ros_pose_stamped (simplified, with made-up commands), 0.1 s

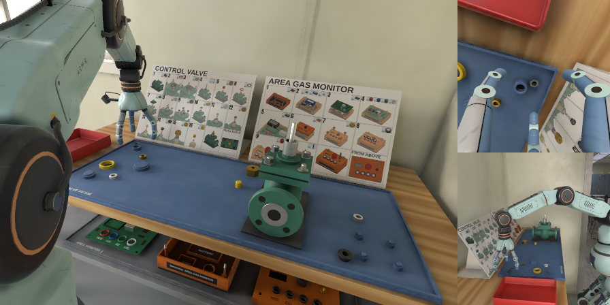R 563 339 914, -1 0 -100, 98 -21 -1, 105, tips 0 -61 153, 53 30 148, -53 31 148. Base. Camera -106 -242 1238, 86 30 -41, 36 -93 6
pose: {position: {x: 0.5632, y: 0.3395, z: 0.9139}, orientation: {x: -0.776, y: -0.630, z: 0.003, w: 0.001}}
gripper: {position: 0.1054}
thumb: {thumb_x: 0.0000, thumb_y: -0.0605, thumb_z: 0.1534}
index: {index_x: 0.0525, index_y: 0.0304, index_z: 0.1476}
middle: {middle_x: -0.0526, middle_y: 0.0305, middle_z: 0.1480}
base: {forward: 0.0000, left: 0.0000, turn_left: 0.000}

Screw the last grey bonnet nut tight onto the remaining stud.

gripper: {position: 0.1421}
thumb: {thumb_x: 0.0000, thumb_y: -0.0823, thumb_z: 0.1465}
index: {index_x: 0.0706, index_y: 0.0414, index_z: 0.1466}
middle: {middle_x: -0.0706, middle_y: 0.0405, middle_z: 0.1470}
